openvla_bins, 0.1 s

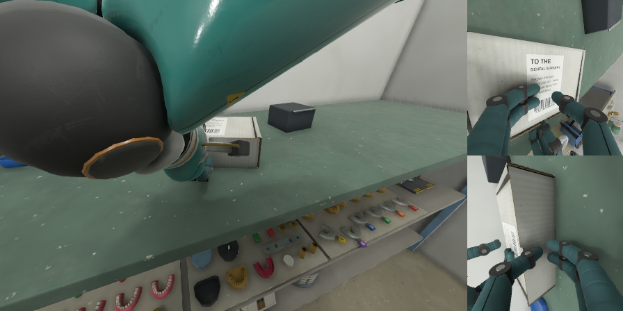R -61 0 310, 3 11 99, -2 99 -11, 5, tips 0 -12 145, 12 11 146, -12 10 147. L -76 -91 367, 59 70 42, 81 -48 -34, 18, tips 0 19 145, 12 -16 146, -12 -16 146. Base. Head 0 30. Camera 1061, 0 -87 -50

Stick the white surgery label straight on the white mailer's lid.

128 128 128 128 128 128 11 128 128 128 128 128 128 128 128 128 128 131 122 128 128 128 43 128 128 128 128 128 128 128 128 128 128 128 128 128 128
